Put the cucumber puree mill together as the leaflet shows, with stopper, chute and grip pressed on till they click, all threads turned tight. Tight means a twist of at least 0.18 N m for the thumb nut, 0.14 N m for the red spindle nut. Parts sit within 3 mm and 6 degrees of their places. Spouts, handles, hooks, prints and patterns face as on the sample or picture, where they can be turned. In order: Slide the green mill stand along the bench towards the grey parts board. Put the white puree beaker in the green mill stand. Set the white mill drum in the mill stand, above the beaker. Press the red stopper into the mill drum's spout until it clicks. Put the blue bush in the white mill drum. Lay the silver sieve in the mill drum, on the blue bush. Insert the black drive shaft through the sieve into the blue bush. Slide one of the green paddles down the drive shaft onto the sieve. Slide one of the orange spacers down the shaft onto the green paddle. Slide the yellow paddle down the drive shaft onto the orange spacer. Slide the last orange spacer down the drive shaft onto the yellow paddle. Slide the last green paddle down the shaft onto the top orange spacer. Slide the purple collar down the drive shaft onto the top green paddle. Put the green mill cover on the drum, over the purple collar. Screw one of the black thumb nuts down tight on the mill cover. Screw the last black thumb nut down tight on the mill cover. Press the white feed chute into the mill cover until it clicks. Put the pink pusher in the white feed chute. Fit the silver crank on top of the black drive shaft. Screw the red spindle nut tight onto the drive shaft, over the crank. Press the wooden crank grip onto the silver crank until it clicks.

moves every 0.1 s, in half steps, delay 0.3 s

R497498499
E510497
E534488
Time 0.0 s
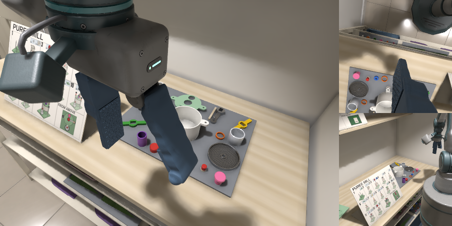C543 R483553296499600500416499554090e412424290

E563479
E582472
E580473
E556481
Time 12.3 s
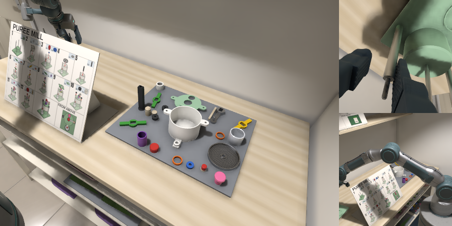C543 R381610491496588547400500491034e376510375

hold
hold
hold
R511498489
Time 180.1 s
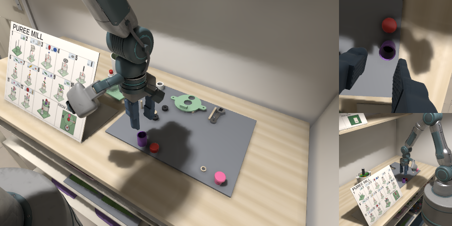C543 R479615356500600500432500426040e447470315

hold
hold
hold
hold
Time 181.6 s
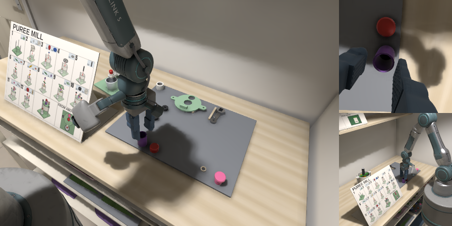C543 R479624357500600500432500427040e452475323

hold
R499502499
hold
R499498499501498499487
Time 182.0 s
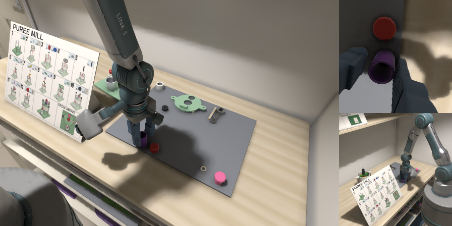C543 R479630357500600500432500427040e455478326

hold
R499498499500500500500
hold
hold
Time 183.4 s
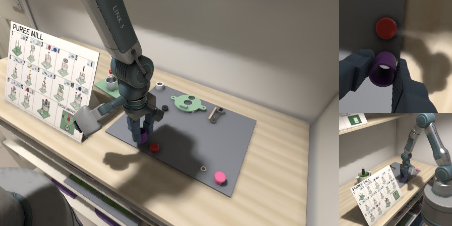C543 R479623357500600500432500426031e451474321

R487404542500502500500
R480414558
R476426571500502500500
R473438582
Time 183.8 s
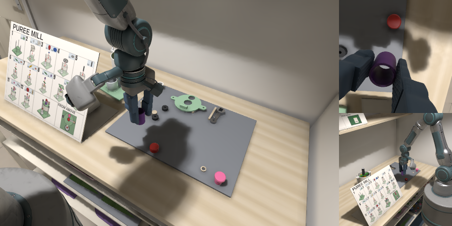C543 R477602362500600500432500427031e441466310

R471450592501502501500
R470460597501502501500
R469466595501504501500
R467470596
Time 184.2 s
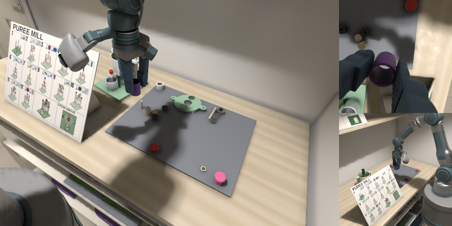C543 R472589380500600500431500428031e436466313

R468472599
R469476599503502500500
R469482599503504500500
R469486599
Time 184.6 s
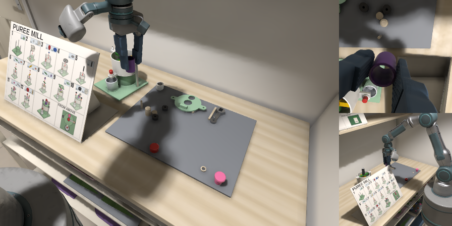C543 R465583401500600499430499429031e435471324

R469488601501502501500
R469492601501502501500
R468496600503502500500
R472498591503502500500
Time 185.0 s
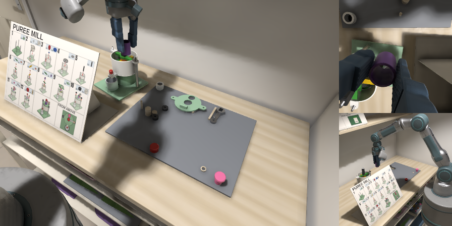C543 R458580423500600499428499431031e435479338

R476496579503502500500
R484496556
R490498532
R495498512
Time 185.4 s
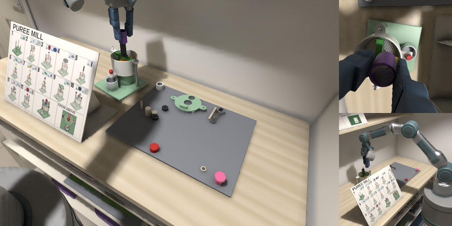C543 R452580443500600499427499432031e434491352

R499496501500502500500
hold
hold
hold
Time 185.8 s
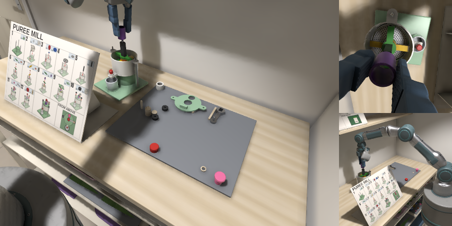C543 R451580448500600500426500432031e433495356

hold
R501496496
R503496494
hold
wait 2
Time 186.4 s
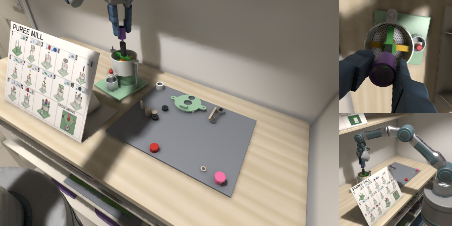C543 R451580448500600499426500433031e433495356

R500500497
R500504497
R500506497
R500506497
R501508496
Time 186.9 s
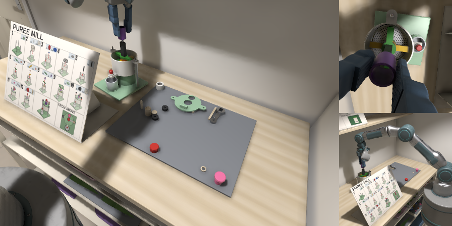C543 R451580448500600499426500433031e433495356

R501508496
R501508496
R500508497
R500508497
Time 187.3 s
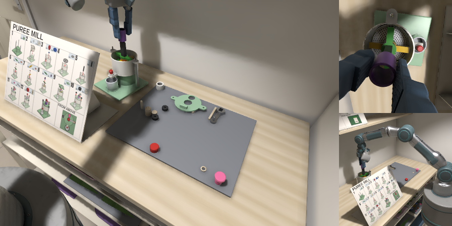C543 R451583448500600500426500433031e433496356

R500506497
R501504496
hold
hold
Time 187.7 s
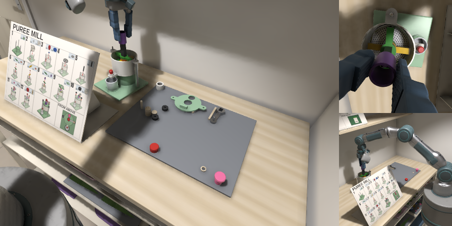C543 R451585448500600499426500433031e433496357

R500496497
hold
R500502497
R500510497
R500524497
R500538497501500501500
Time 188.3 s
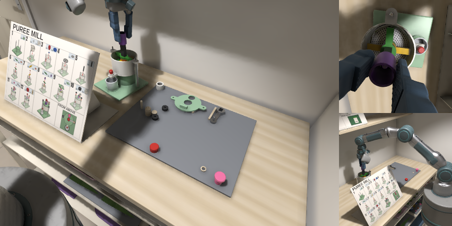C543 R451585448500600500426500433031e433496357

R500546497
R501540496
R501528496
R500518497
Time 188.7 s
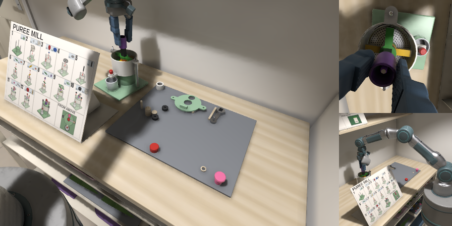C543 R451592448500600500426499433031e434498358

R500510497500498500510
R500502497500498500508
hold
hold
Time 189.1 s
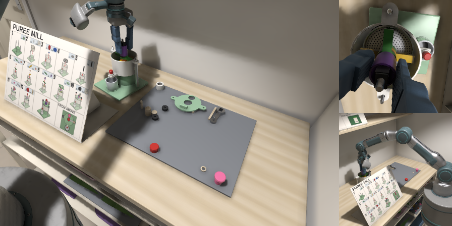C543 R451598448499600500426499433031e434500359

hold
hold
hold
hold
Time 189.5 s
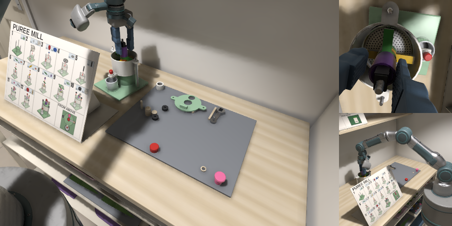C543 R451599448499600500427499432039e434500359

R500488494
R500474494
R498450496
R501432496
R507428493503504500500
R515442487500508500500
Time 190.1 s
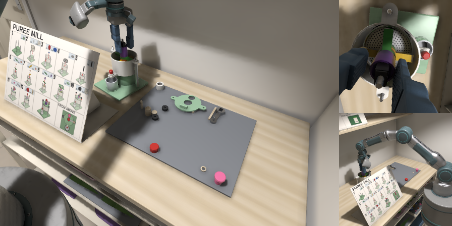C543 R450594447499600500427499432039e434498358

R533474476500518500500
R552506466500528500500
R569528453500536500500
R579536448500542500500
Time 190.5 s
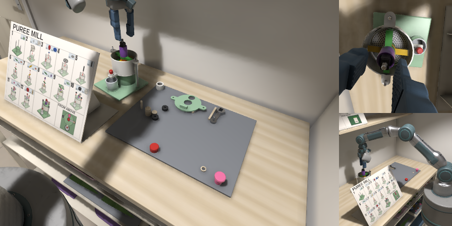C543 R454583445500600501422500437039e435494354

R583542445500544500500
R584542444500544500500
R583542443500544500500
R584542444501544498500
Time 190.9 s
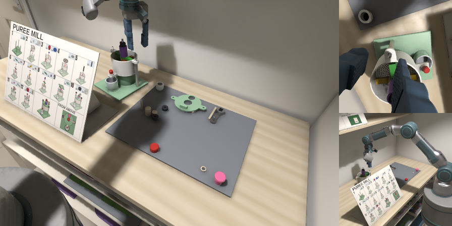C543 R470591435500600500407500463039e442491350

R584542445500544498500
R584542445500544500500
R583542444500544500500
R582544445500544498500
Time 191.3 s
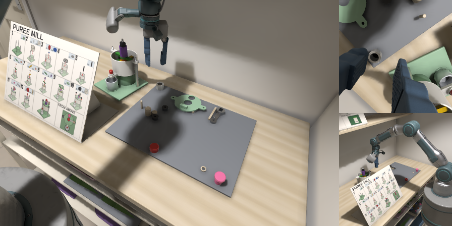C543 R488600424500600501400500495039e451491346

R580544446500544498500
R576548450500540500500
R557558460500530500500
R538564475499520498500
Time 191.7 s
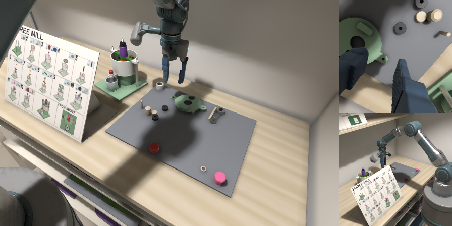C543 R506610413500600500404500528039e461495344

R516552486499510498500
R505534496
R499514498
R497502499
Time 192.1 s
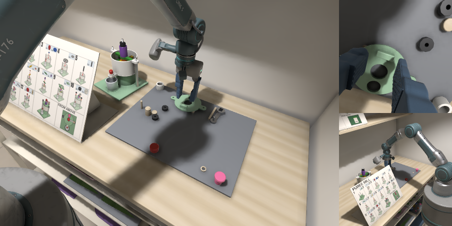C543 R515623407500600500410500543039e468501345

hold
hold
hold
hold
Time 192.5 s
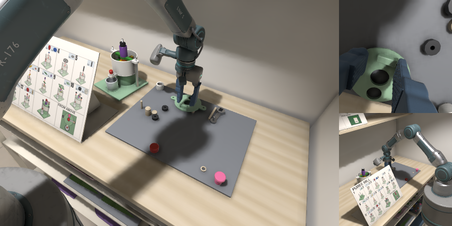C543 R515625407500600500410500543039e469502345

R497498499
R496498500
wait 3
R498506501497504495500
R497514504494508492500
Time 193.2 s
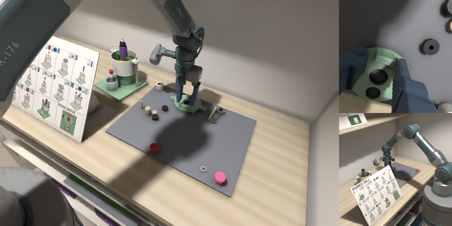C543 R514625407500600500410500543039e469502346

R497522504494508492500
R498524501495506494500
R501522497498504496500
R501518497
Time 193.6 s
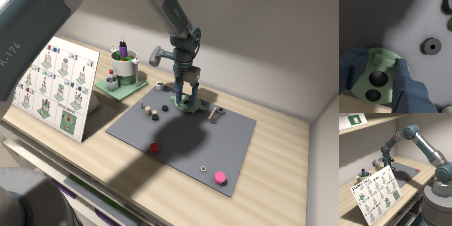C543 R514628408504600497412505547039e468504348

R501508497
hold
R499498498500500500484
hold
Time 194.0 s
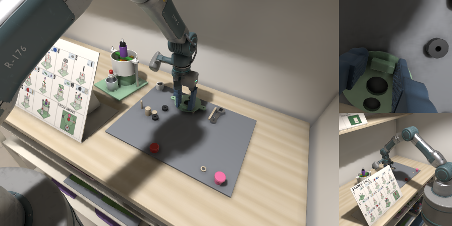C543 R515632408506600496413507549039e468507350

hold
hold
hold
hold
R499498498500500500491
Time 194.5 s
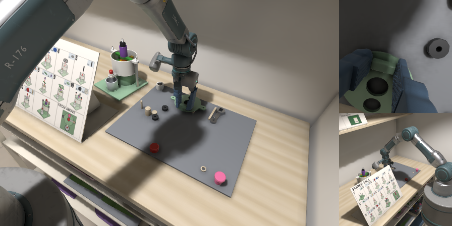C543 R515632408505600496413507549031e468507350

hold
hold
R499488498
R499474498
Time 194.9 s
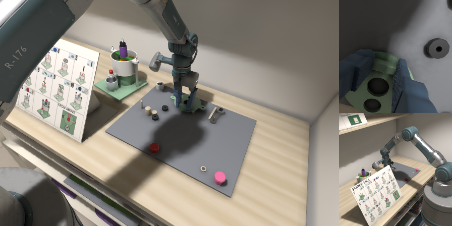C543 R515632408505600496413507549030e468507349

R499454498
R497440499
R495418498
R492400497
R488390497
